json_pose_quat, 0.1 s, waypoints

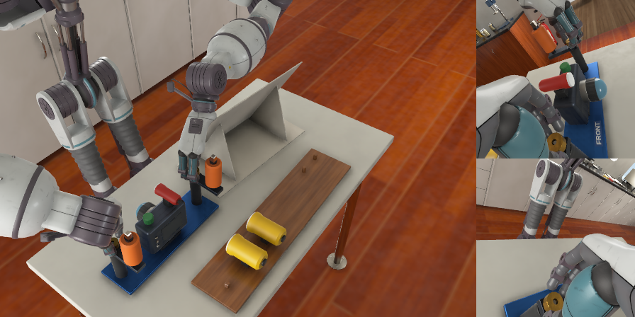R 480 -368 154, 1 1 -100, -68 73 0, 30, tips 21 32 153, 34 83 154, 8 83 154. L 477 -69 153, -1 0 -100, -47 88 1, 29, tips 21 -33 153, 34 -83 154, 9 -83 154. Base. Camera 1124 -718 1080, -43 57 -70, 80 60 0
{"right": {"position": [0.480, -0.368, 0.154], "rotation": [0.006, -0.365, 0.931, 0.003], "gripper": 0.030, "thumb": [0.021, 0.032, 0.153], "index": [0.034, 0.083, 0.154], "middle": [0.008, 0.083, 0.154]}, "left": {"position": [0.477, -0.069, 0.153], "rotation": [0.007, 0.241, -0.971, -0.002], "gripper": 0.029, "thumb": [0.021, -0.033, 0.153], "index": [0.034, -0.083, 0.154], "middle": [0.009, -0.083, 0.154]}, "base": [0.000, 0.000, 0.000]}

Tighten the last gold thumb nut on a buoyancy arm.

{"right": {"position": [0.481, -0.369, 0.153], "rotation": [0.000, -0.491, 0.871, -0.002], "gripper": 0.029, "thumb": [0.020, 0.032, 0.153]}, "left": {"position": [0.478, -0.068, 0.153], "rotation": [0.001, 0.374, -0.927, 0.001], "thumb": [0.022, -0.033, 0.153], "index": [0.034, -0.082, 0.154], "middle": [0.009, -0.082, 0.154]}, "base": [0.000, 0.000, -0.001]}
